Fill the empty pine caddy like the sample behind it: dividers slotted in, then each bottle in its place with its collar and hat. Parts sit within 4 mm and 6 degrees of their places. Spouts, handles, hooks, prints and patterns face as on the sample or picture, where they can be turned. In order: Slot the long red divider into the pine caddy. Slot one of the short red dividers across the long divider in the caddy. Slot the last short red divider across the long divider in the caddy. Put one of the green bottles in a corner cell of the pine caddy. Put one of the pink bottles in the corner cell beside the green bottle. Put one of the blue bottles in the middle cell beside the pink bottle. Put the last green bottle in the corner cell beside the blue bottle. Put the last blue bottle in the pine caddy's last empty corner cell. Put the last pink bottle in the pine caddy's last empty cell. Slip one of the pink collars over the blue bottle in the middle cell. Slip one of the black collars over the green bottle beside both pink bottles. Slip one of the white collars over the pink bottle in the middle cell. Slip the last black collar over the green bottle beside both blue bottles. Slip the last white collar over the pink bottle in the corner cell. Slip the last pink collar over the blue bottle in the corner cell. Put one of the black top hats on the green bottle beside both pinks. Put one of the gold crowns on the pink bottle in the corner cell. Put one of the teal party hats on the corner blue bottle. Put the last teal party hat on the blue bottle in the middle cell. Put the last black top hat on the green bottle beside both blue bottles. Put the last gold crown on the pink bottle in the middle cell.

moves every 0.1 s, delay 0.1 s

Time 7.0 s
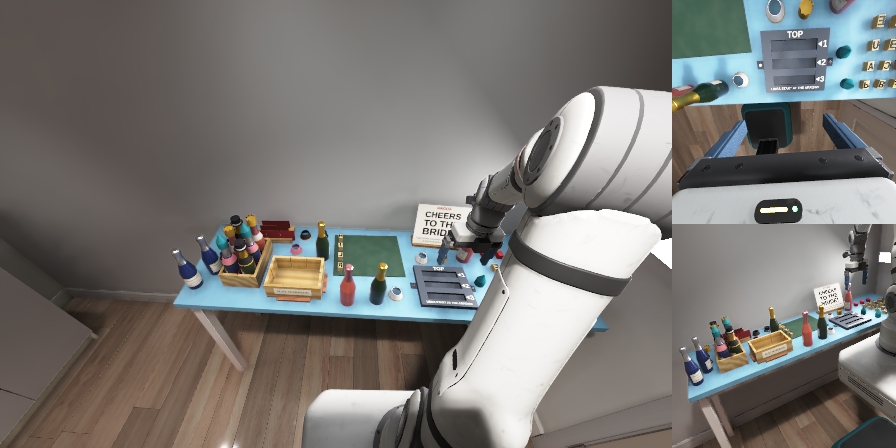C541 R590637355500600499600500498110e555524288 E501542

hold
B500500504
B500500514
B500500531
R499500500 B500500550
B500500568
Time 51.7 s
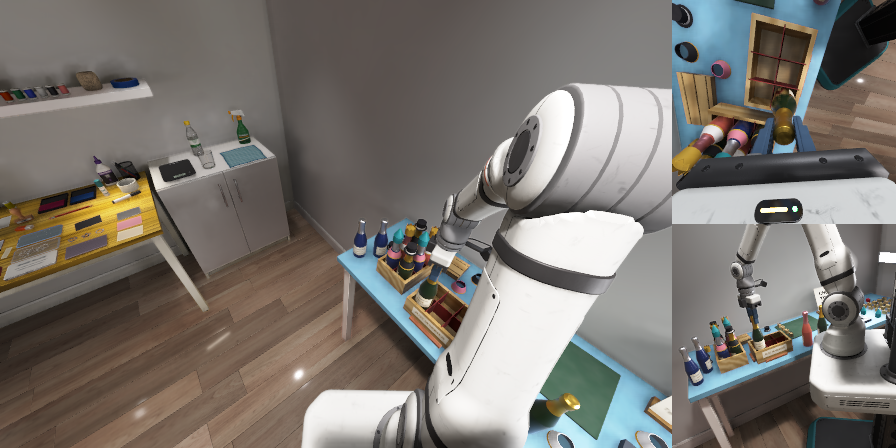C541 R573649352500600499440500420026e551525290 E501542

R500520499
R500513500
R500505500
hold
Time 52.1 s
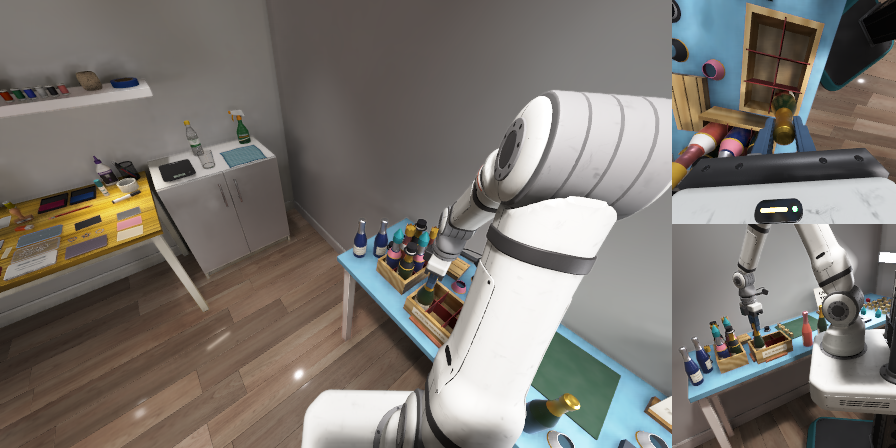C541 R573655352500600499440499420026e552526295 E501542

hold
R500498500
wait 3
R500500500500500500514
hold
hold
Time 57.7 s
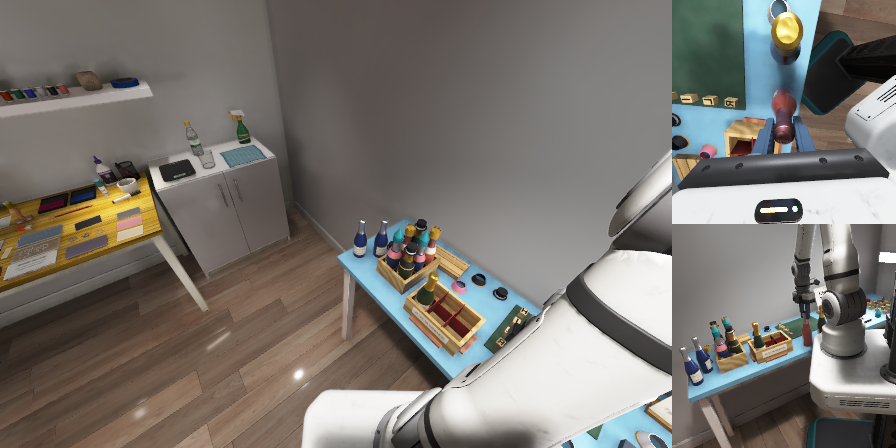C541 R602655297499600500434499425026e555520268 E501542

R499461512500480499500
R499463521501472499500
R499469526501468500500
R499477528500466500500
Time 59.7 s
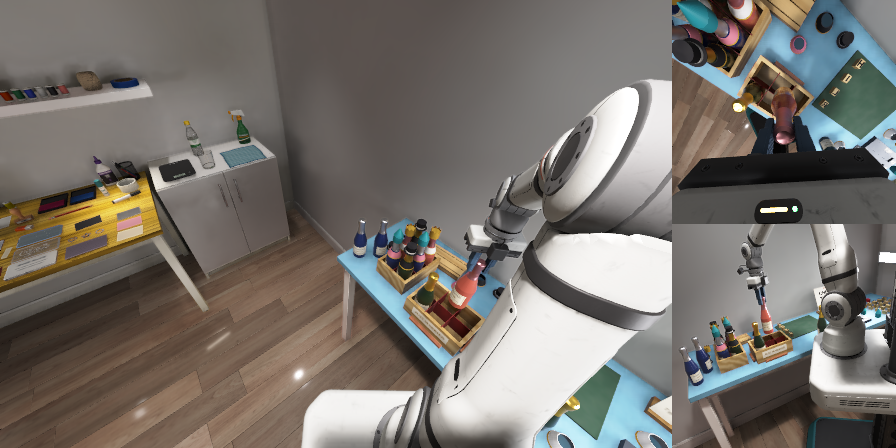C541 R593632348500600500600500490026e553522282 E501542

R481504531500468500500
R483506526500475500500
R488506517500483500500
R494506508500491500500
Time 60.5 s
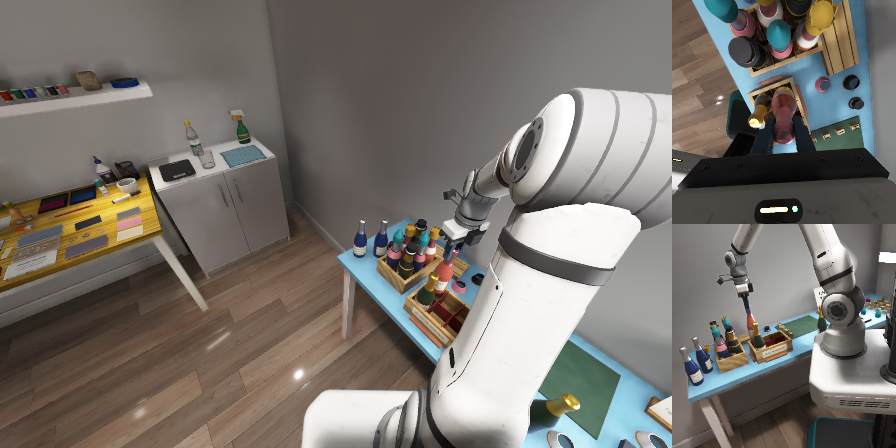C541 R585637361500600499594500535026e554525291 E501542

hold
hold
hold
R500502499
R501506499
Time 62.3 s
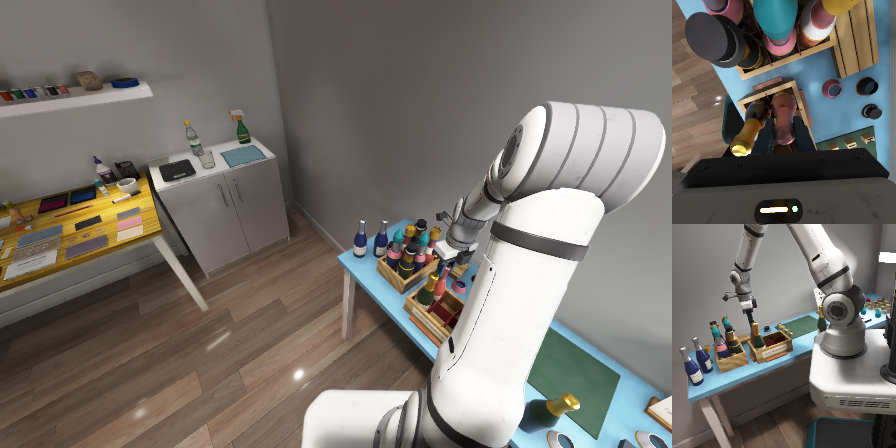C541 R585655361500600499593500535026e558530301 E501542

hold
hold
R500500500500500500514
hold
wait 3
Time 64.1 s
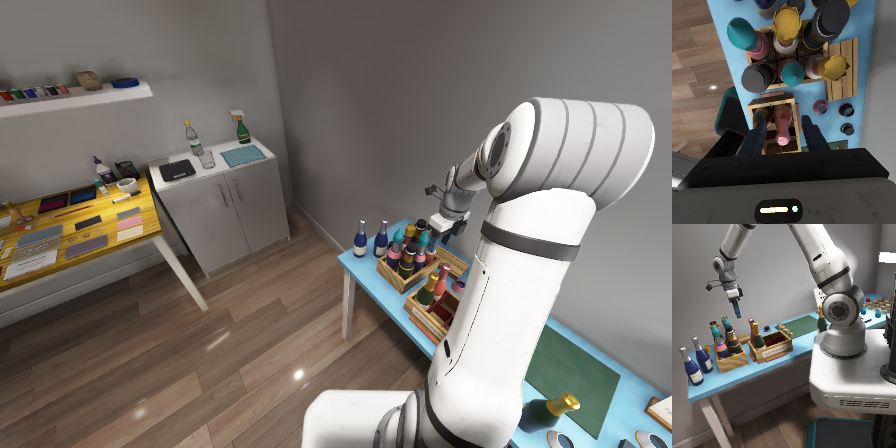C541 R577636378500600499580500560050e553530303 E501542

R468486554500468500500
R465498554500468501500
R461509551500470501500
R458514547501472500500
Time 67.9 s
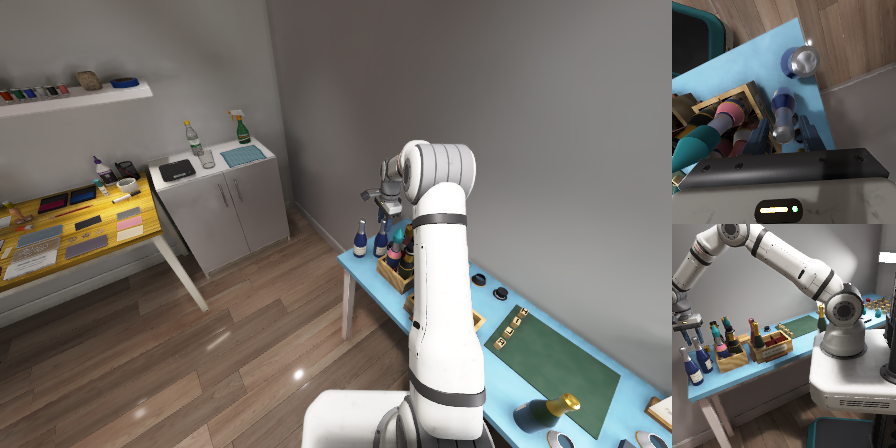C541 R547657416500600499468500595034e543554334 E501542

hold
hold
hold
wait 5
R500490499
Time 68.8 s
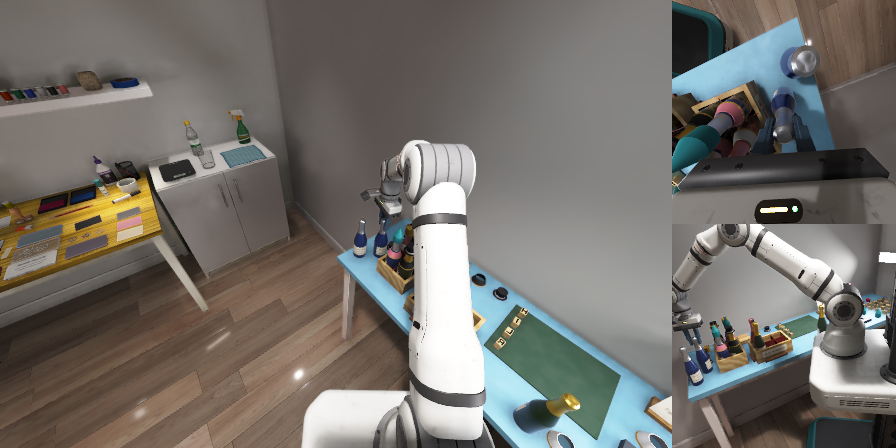C541 R547657416500600500468500595026e543554334 E501542

R500479499
R501462499500503500500
R502449498500507500500
R505441496501510500500
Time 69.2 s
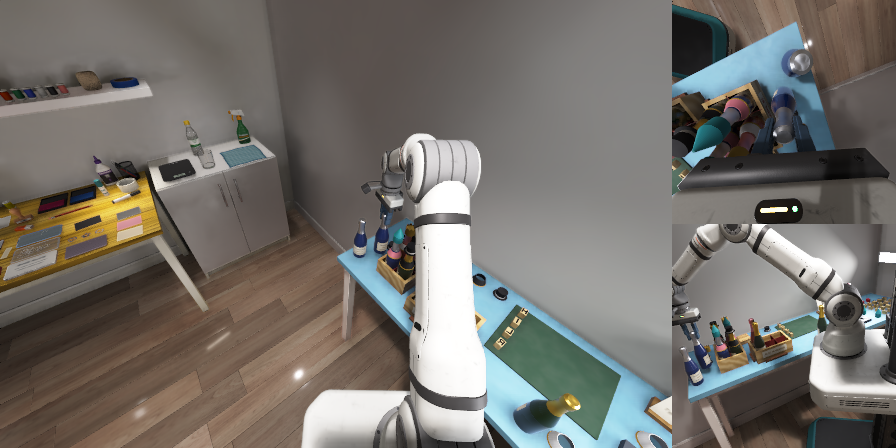C541 R547645415500600499472501596026e543550330 E501542

R508439493501512500500
R511439491501514500500
R511439491500515500500
R511439491500516500500
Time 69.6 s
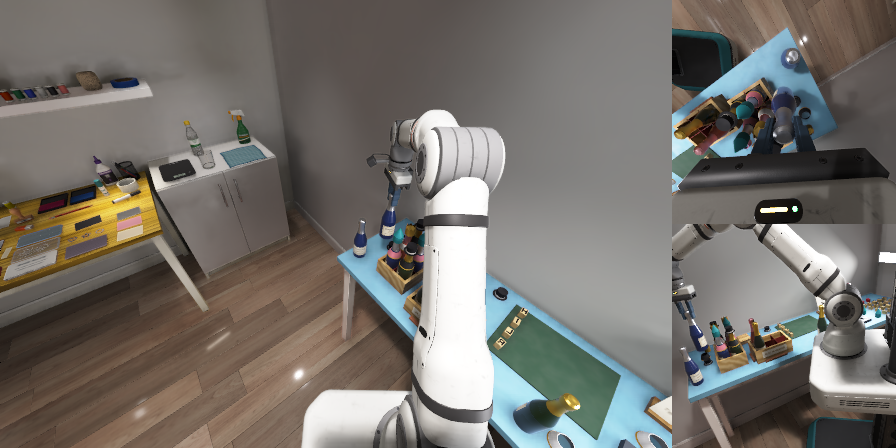C541 R551621412500600499490501600026e544542322 E501542

R512440490500517500500
R516443487501519500500
R522448483501519500500
R531458476501520500500
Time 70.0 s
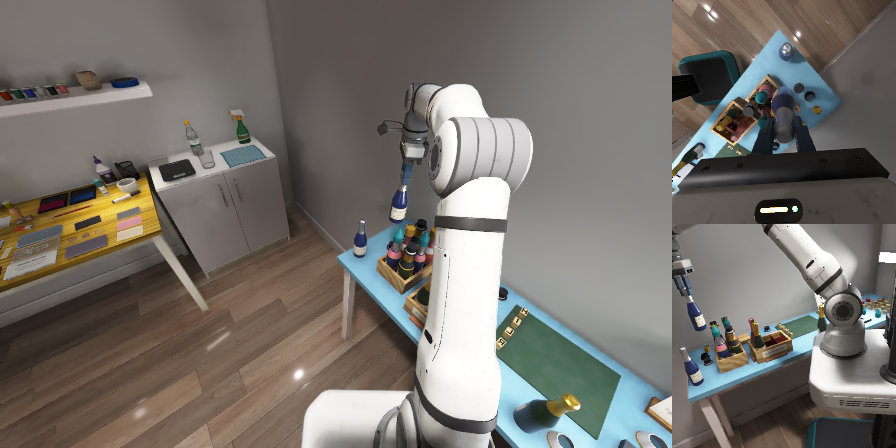C541 R557599407500600499515501599026e546537315 E501542

R539468470500520500500
R545478465500521500500
R546484463500521499500
R547495463500521499500
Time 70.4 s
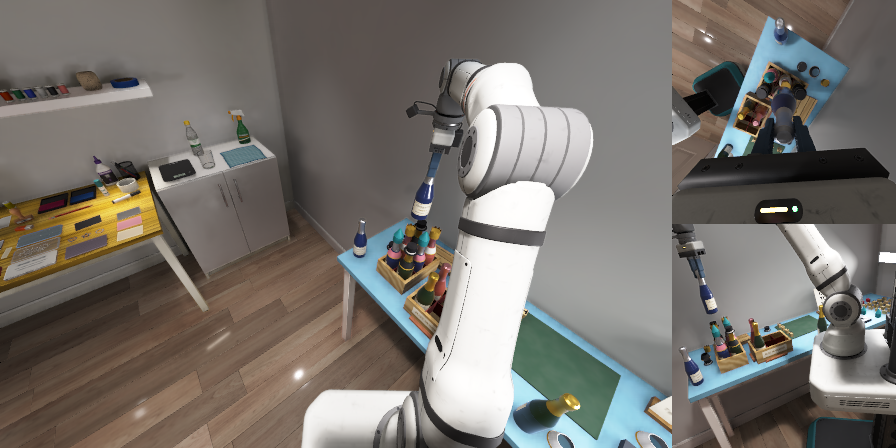C541 R574589394500600500543500590026e551531304 E501542

R545506463500520500500
R543520465500520500500
R538530466500520500500
R533536465499519500500
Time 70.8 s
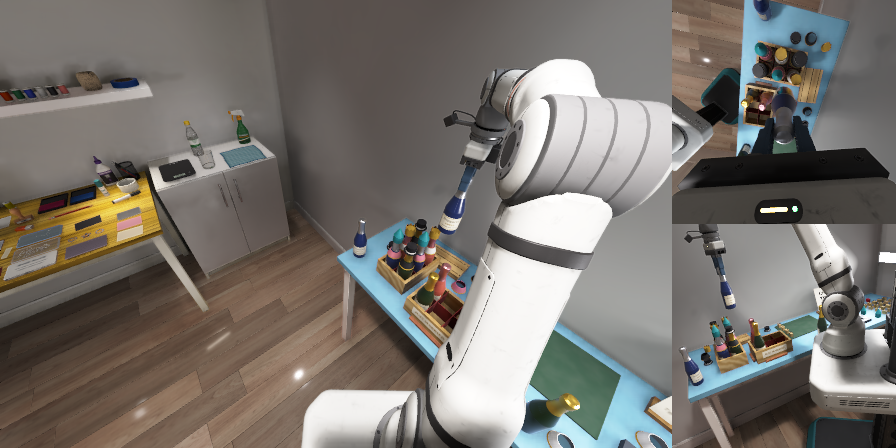C541 R591596380500600500567500574026e555527295 E501542

R529538464499518500500
R522538461499518500500
R514539458500517500500
R502539457500516500500
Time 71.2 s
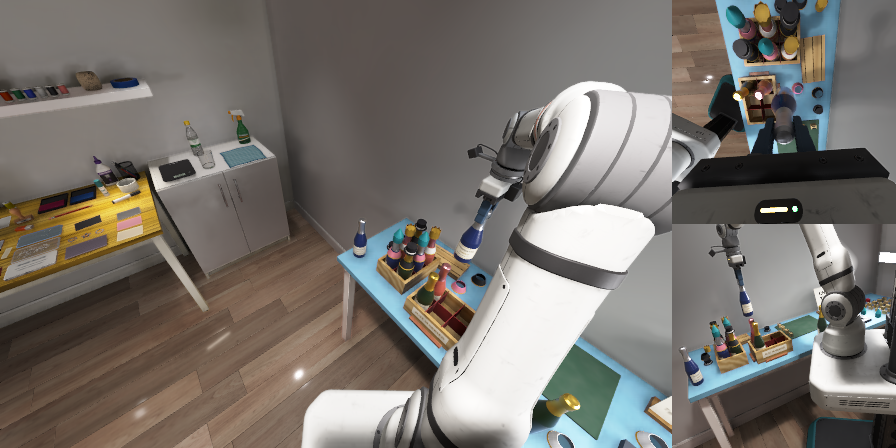C541 R601612365500600500583500556026e556525288 E501542

R492540458499515500500
R483539465499513501500
R481536473499510501500
R485529484500507501500
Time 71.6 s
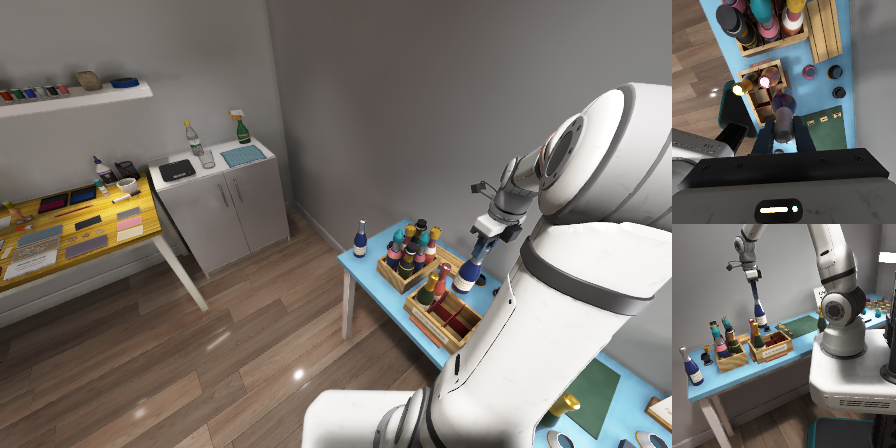C541 R596629351500600500592500539026e554523282 E501542

R491521492
R496513497500501500500
R499507499
R500503500
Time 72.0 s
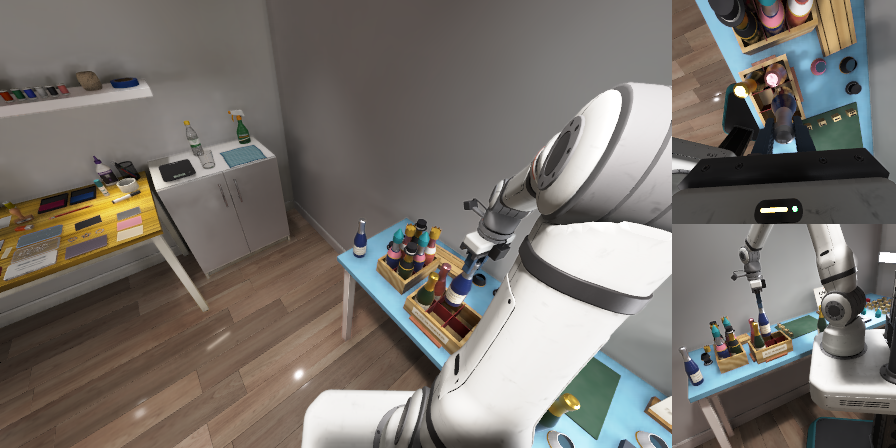C541 R593636349500600500593500536026e554523283 E501542

R500501500
hold
hold
hold
R500503500
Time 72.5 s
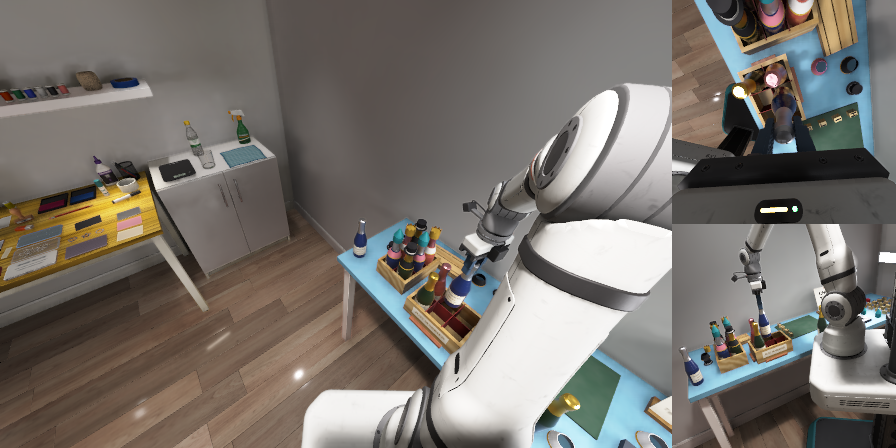C541 R593637349500600500593500536026e555523284 E501542

R501507500
R501510499
R501511500
R500517499
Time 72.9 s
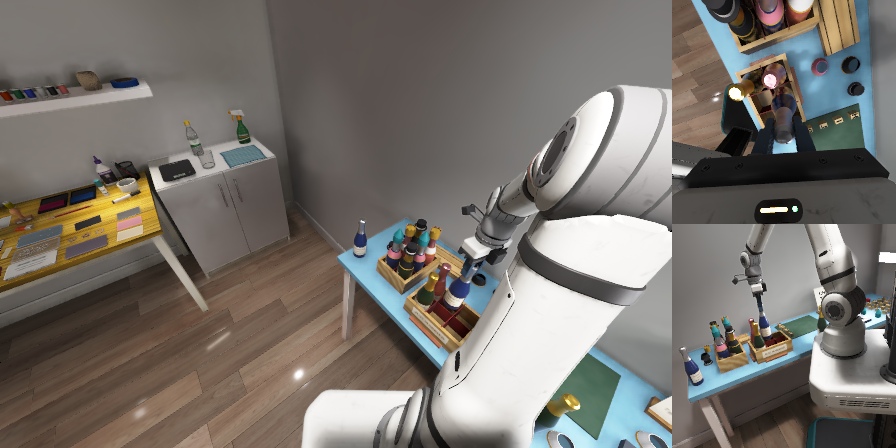C541 R594641349500600500593500537026e556524286 E501542

R499523500
R499527500
R500526500
R500520499
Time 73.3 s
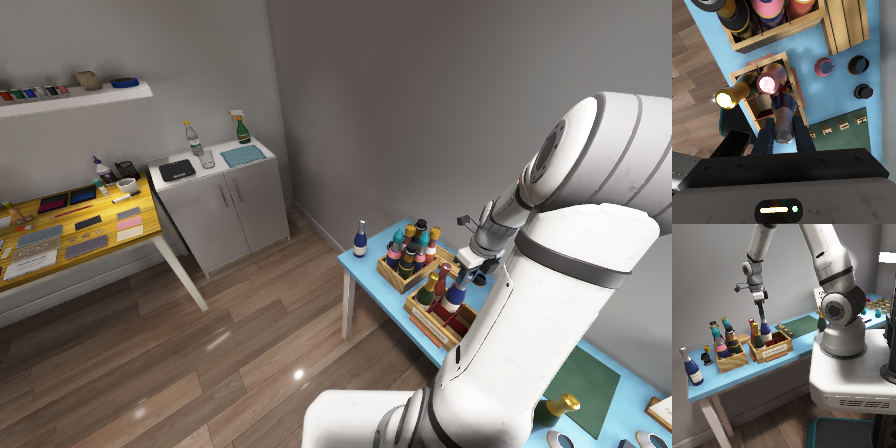C541 R594651349500600500593500536026e560527292 E501542

R500513499
R500505499
R500501500
hold
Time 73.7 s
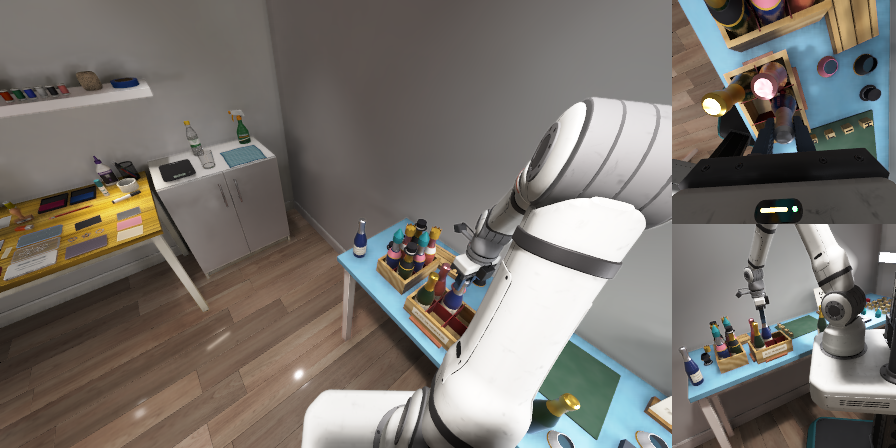C541 R594655349500600500593500536026e561528294 E501542

hold
R500498500
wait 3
R500500500500500500514
hold
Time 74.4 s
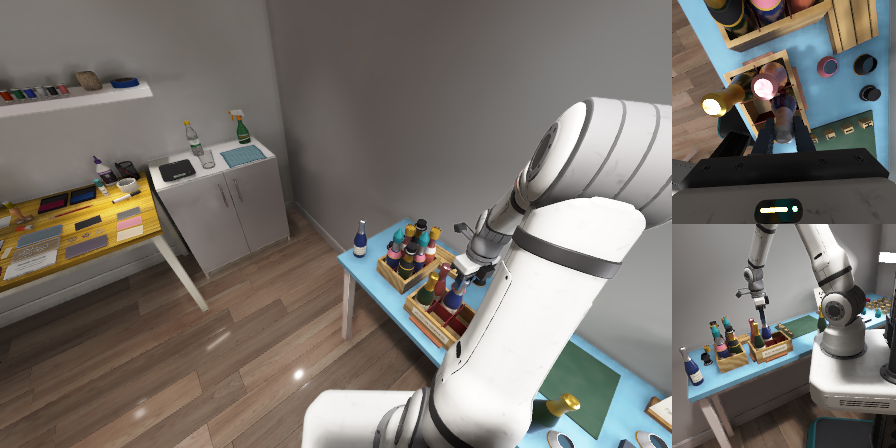C541 R594655349500600500593500536026e561528294 E501542

hold
hold
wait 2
E495501
E476503
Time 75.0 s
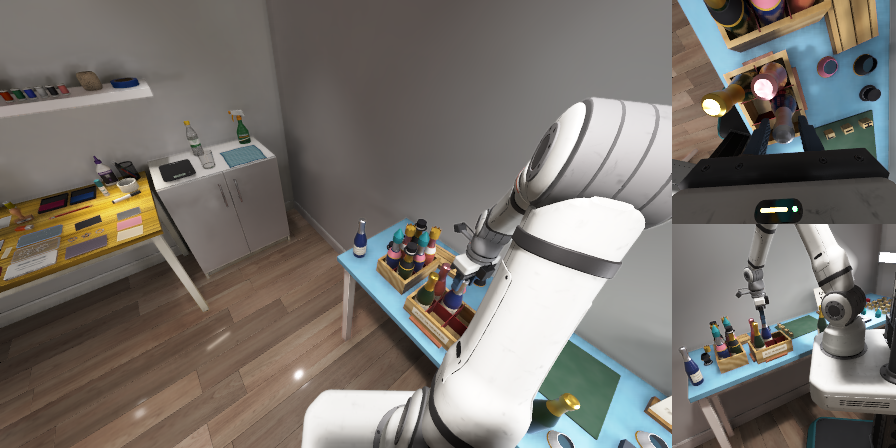C541 R594655349500600500593500537040e561528294 E501542

E445507
E409511
E378515
E359517
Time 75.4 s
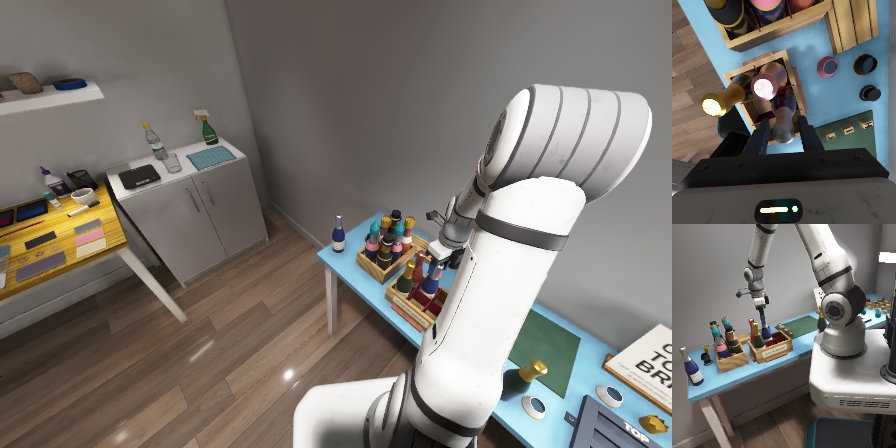C543 R564654366500600500583500556040e544527306 E488543

E353518
E363517
E387514
E423509
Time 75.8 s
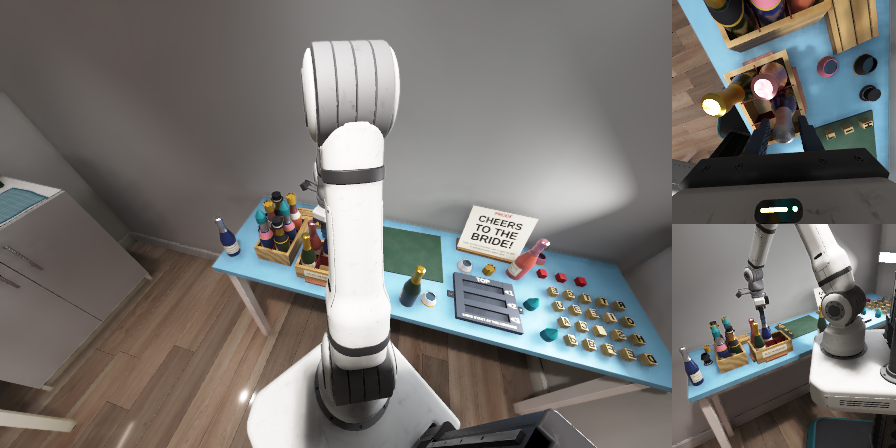C547 R476653378500600500538500592040e492525317 E455547

hold
hold
hold
hold
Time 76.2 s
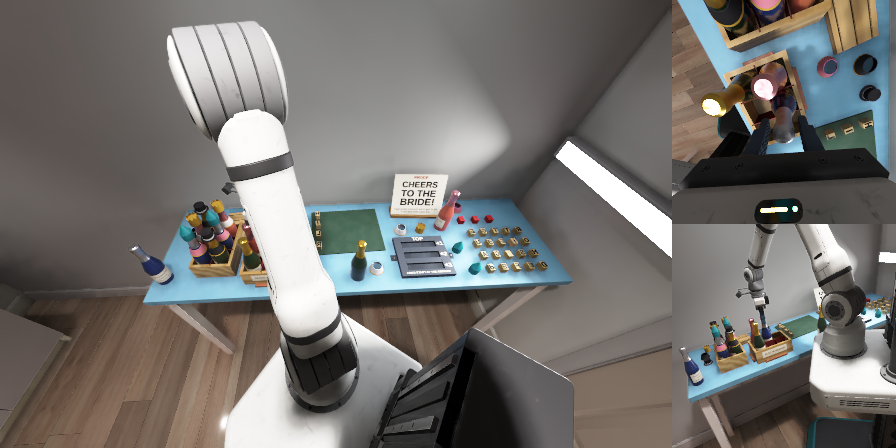C548 R446652370500600500519500598040e474525313 E443549

hold
hold
R501498500
R503491499
R507483498500502500500
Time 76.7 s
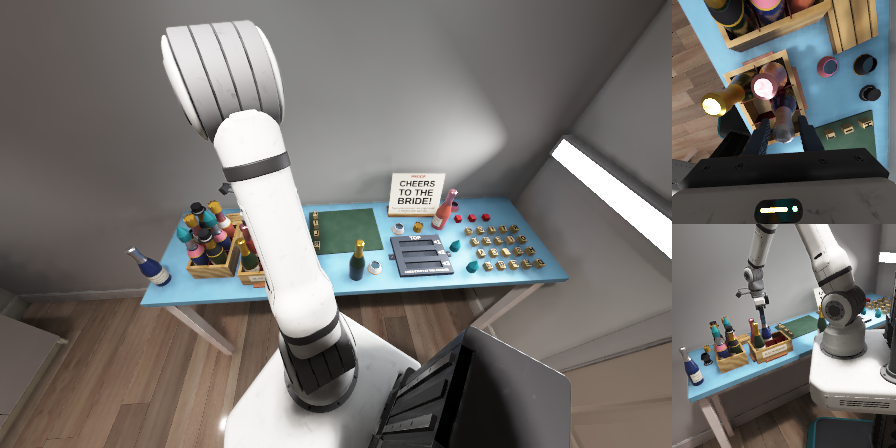C548 R446651370500600500519500598040e475524312 E443549

R517476496500512500500
R528474494500522500510
R536478492500530500500
R539485491500533500500
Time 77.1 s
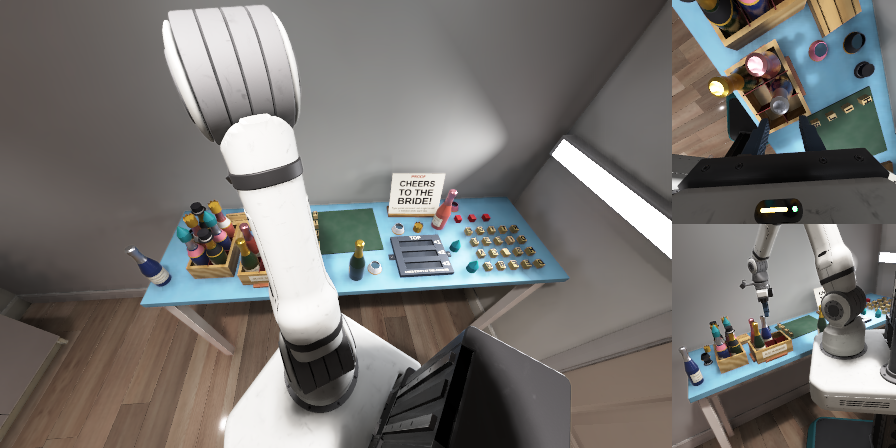C548 R455641367500600500543500590050e482520304 E443549

R537490492500535500500
R536492493499535499500
R534493493499535499500
R533494493500535500500
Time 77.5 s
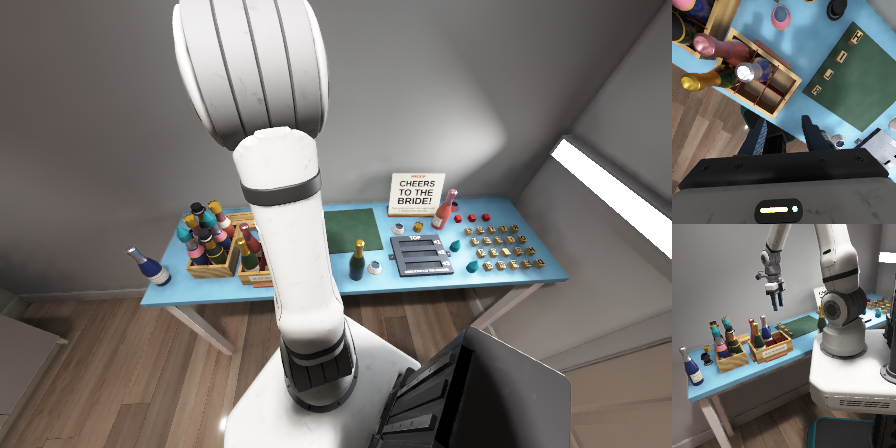C548 R470638364500600499580500559050e488518297 E443549

R532495493500535500500
R532495493500535500500
R532496493500534499500
R531497493500534499500
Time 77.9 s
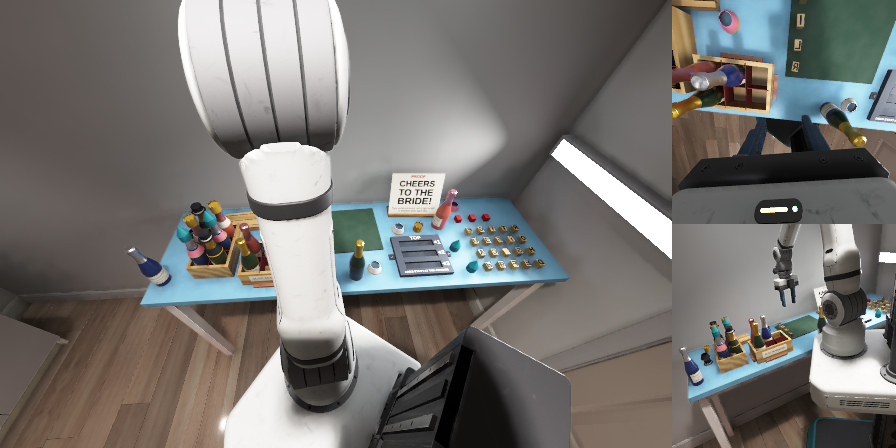C548 R483636361500600500599500515050e492517291 E443549

R531497493500535500500
R532498494500535500500
R533499493500535500500
R534499493500534499500
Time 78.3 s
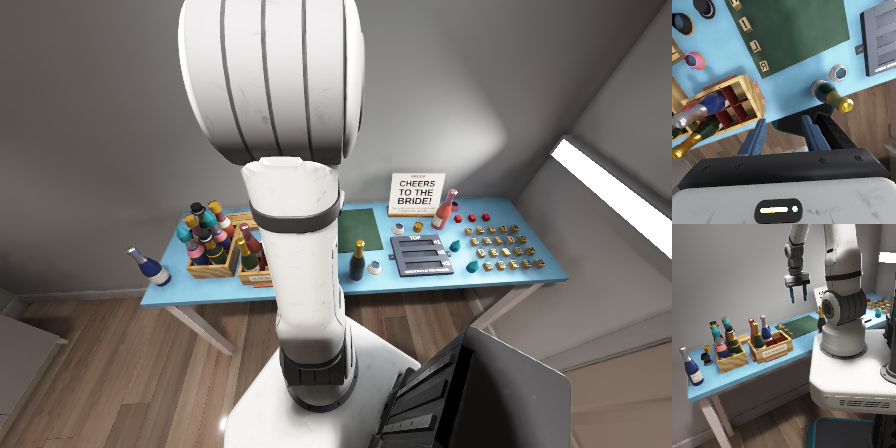C548 R496635359499600500594500467050e494516288 E443549

R535499493500534500500
R537500492499535500500
R539503491499535500500
R539506492500533499500
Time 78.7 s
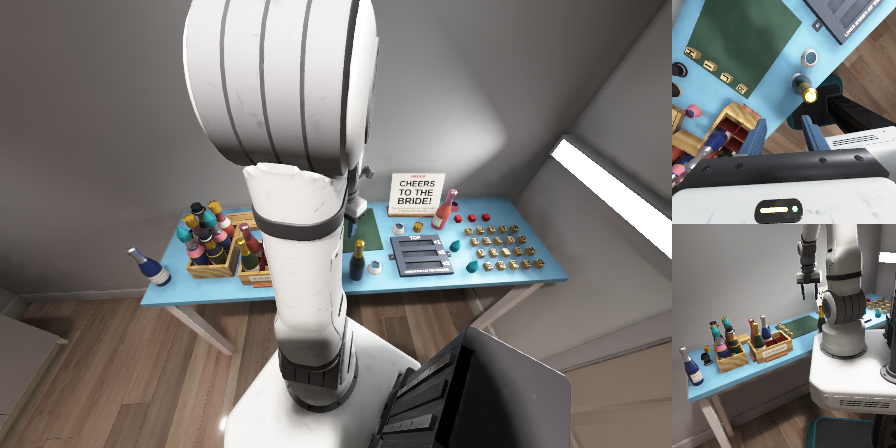C548 R510635356499600499568500426050e496516287 E443549

R531509493500526499500
R521511495500518499500
R510508498500509500500
hold
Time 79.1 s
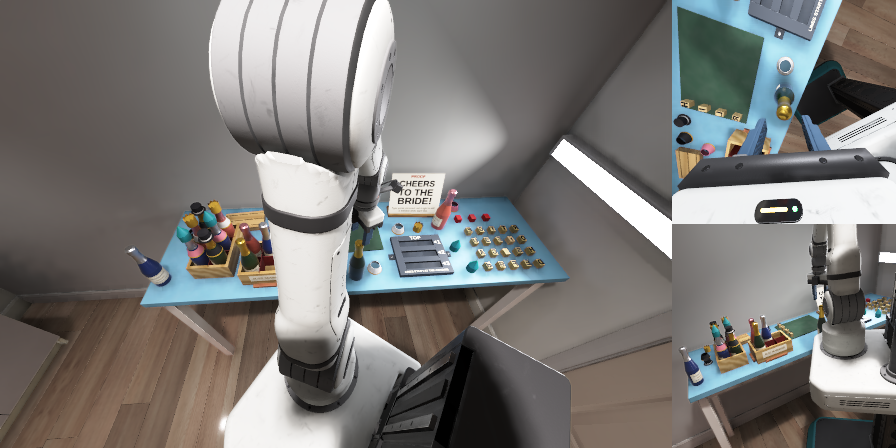C548 R520639353499600500544500410050e498517289 E443549

R500500500
hold
hold
hold
hold
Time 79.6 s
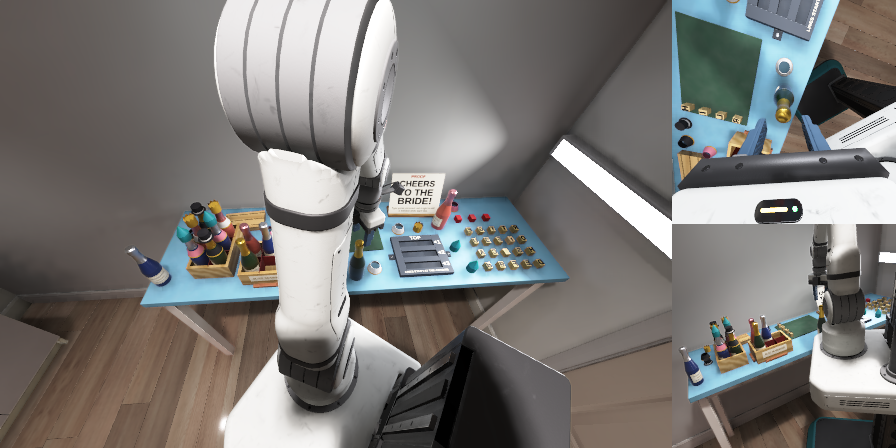C548 R520639353499600500545500410050e498517289 E443549

R500500501
hold
hold
R499500500
hold
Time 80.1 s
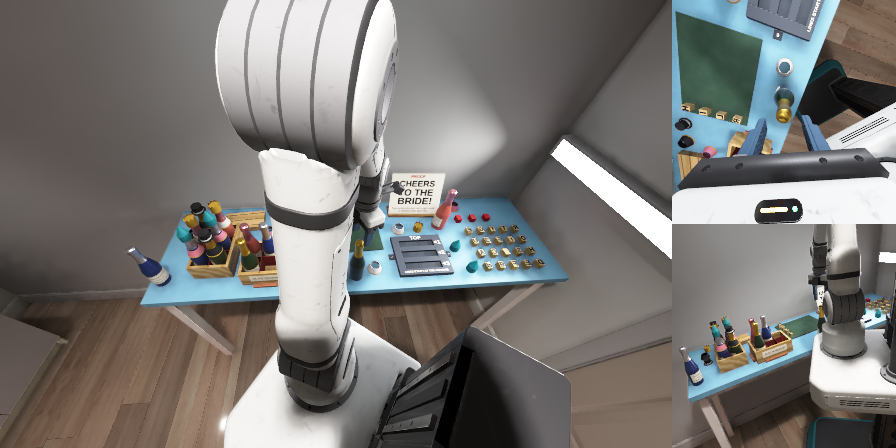C548 R520639354499600500545500410050e498517289 E443549

hold
R500509499
R499519499
R499527500
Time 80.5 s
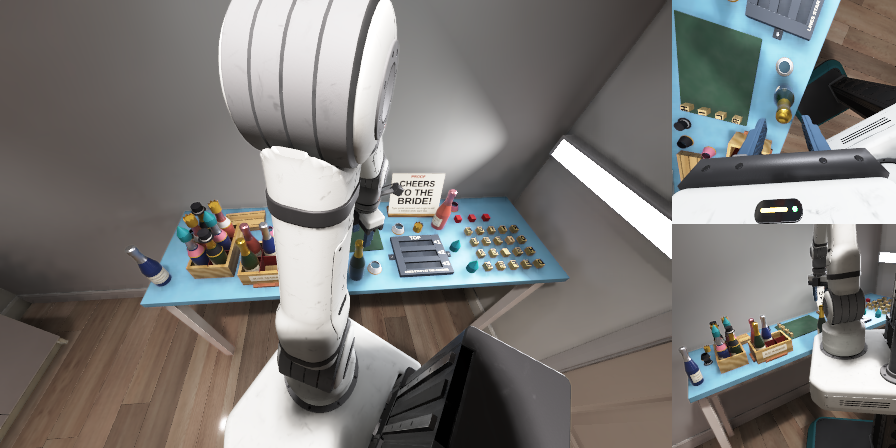C548 R520643353499600500545500410050e499517292 E443549

R499529500
R500526500
R500520500
R500511500
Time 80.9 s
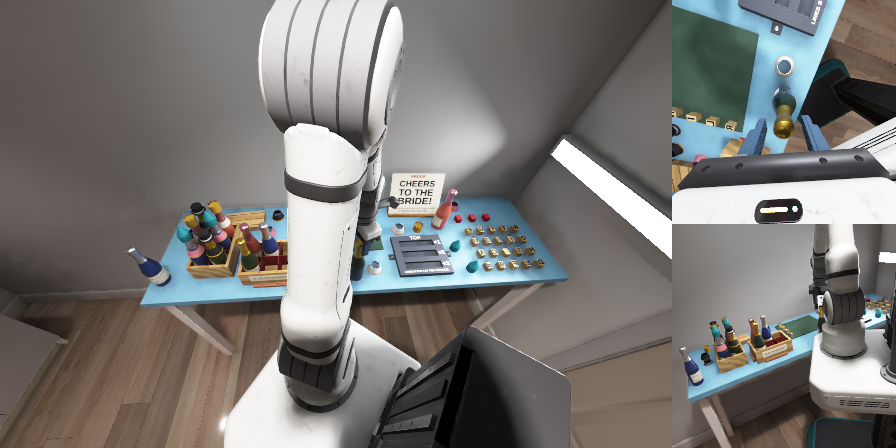C548 R519653353499600500545500410050e502519301 E443549

hold
R500500500
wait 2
R500500500500500500460
R500500500500500500460
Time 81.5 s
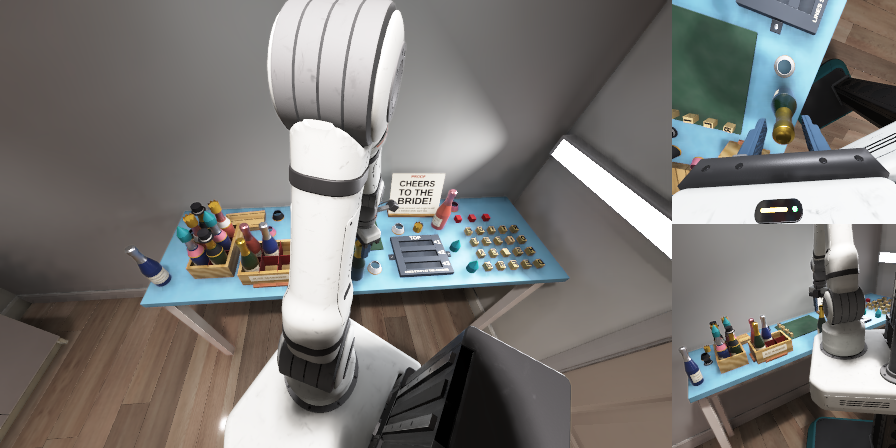C548 R519654353499600500545500410050e502520302 E443549

R500500500500500500460
R500500500500500500460
R500499500500500500466
hold
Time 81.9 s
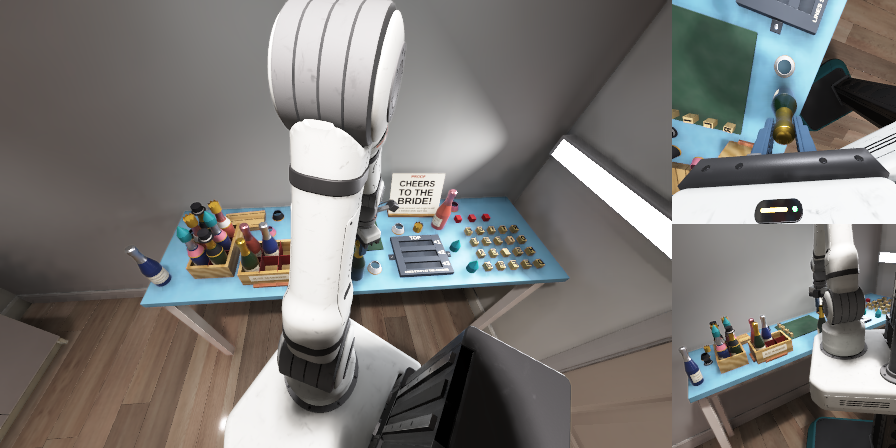C548 R519654353499600500545500410027e502520302 E443549

hold
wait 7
R500489500
R498479500500498500500
R493469502500488499500
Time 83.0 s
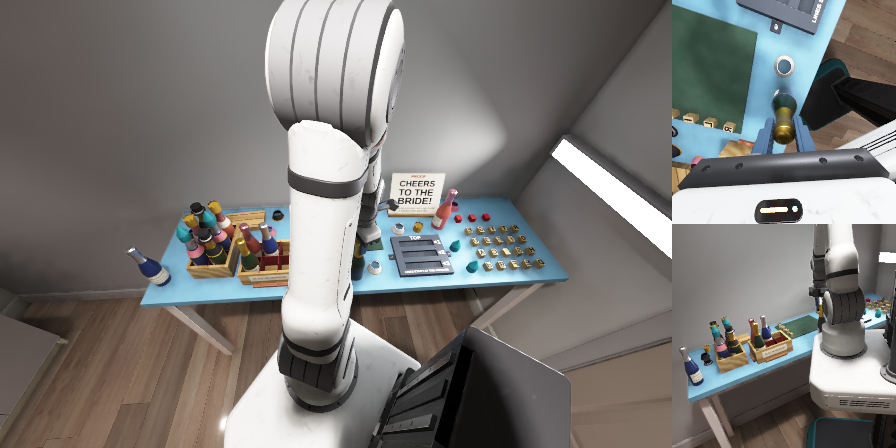C548 R519651353499600499545500411027e501519299 E443549

R485465503500477499500
R478469507501469500500
R473477508501466500500
R472485508500464500500
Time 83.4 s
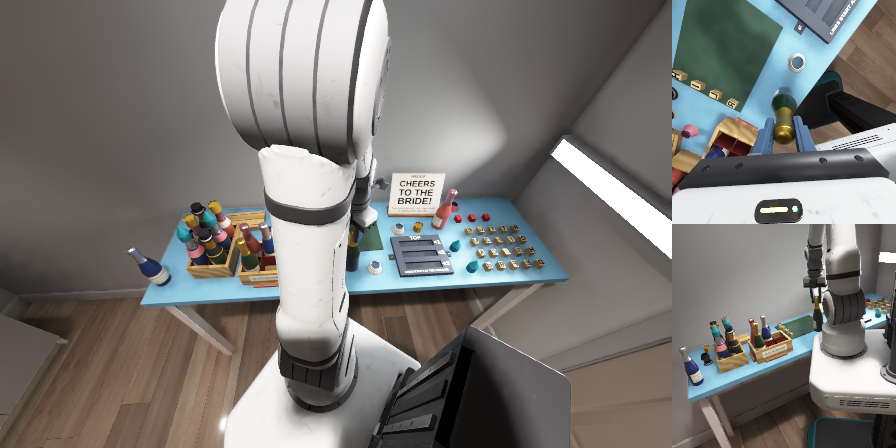C548 R511639356500600500575500434027e496517290 E443549

R471487509500464500500
R472489508500464500500
R473489508500464500500
R474490507500464500500
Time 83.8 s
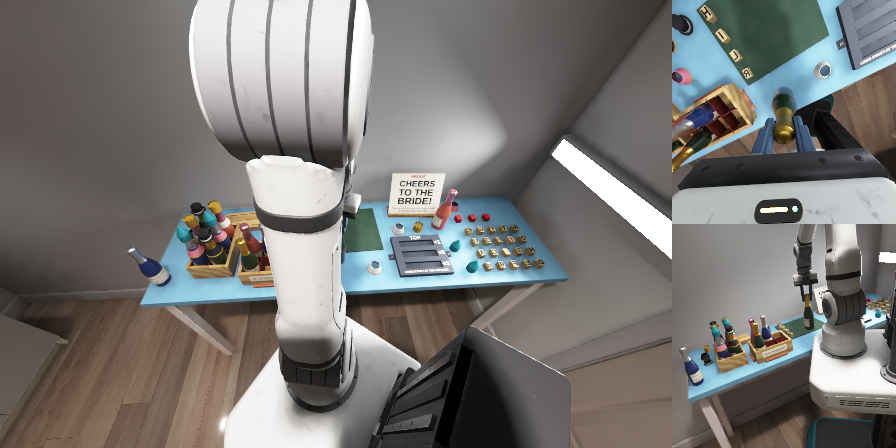C548 R500635359500600499598500479027e494516288 E443549

R474490508500465500500
R474491507500465500500
R474491508500464500500
R475492508500464500500
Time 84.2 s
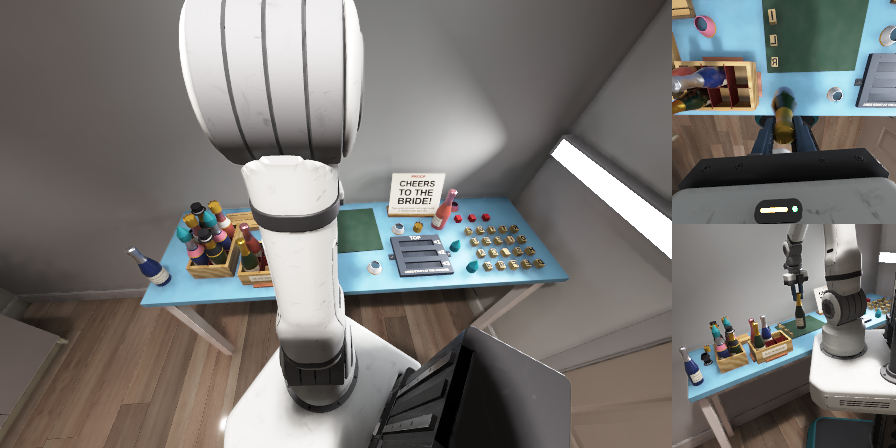C548 R490632362500600499596500528027e493516289 E443549

R474493507500464500500
R473493508500465500500
R472494508500465500500
R471495508500465500500
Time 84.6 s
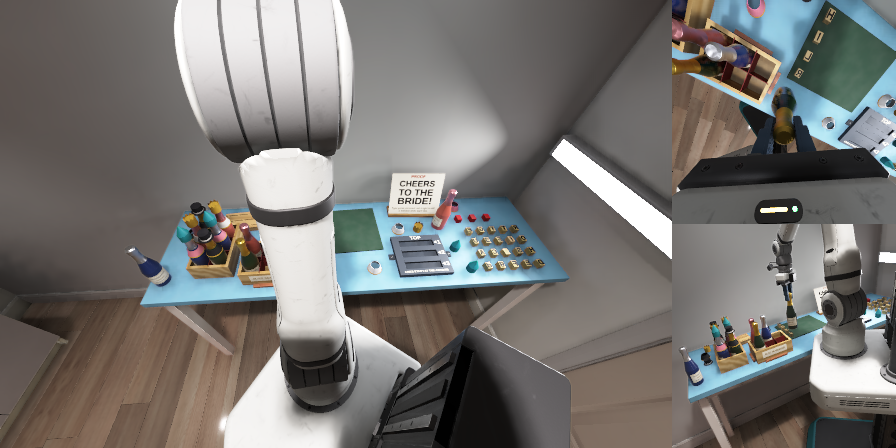C548 R479630365500600499571500571027e491517291 E443549

R470496508500464501500
R467497509500464501500
R467500510501466500500
R471503509501472500500
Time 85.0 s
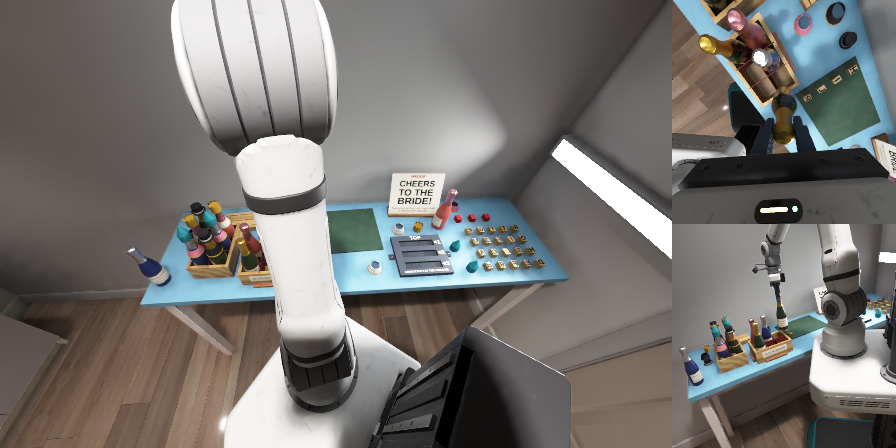C548 R466630369500600499529501596027e487518296 E443549

R478505506500479500500
R488505503500489500500
R496504501500496500500
R500502500
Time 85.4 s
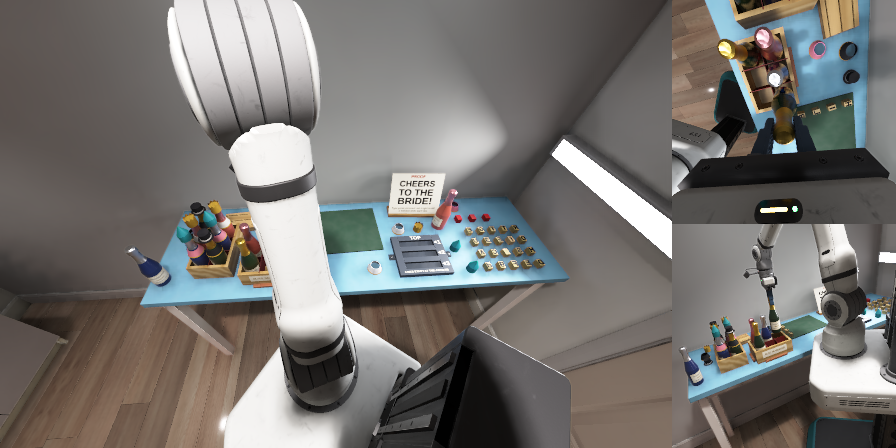C548 R460633371500600500510500600027e485519300 E443549

R501501500
hold
hold
hold
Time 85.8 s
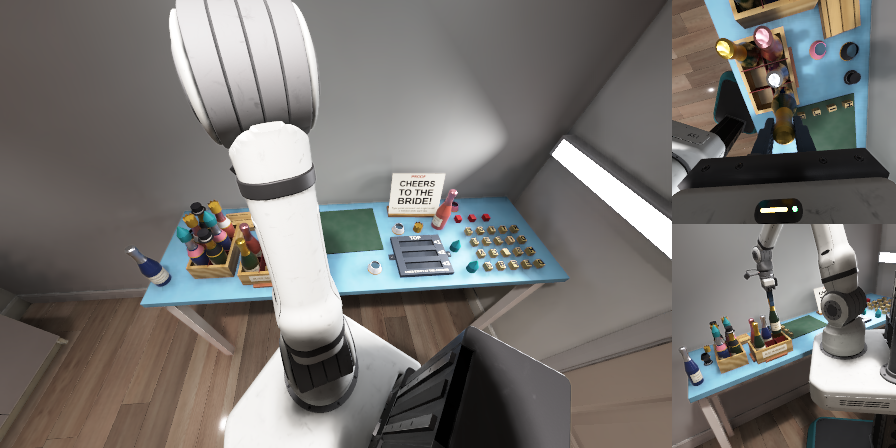C548 R460634371500600499510501600027e485519300 E443549

hold
R500502499
R501507499
R501510499
R501511500
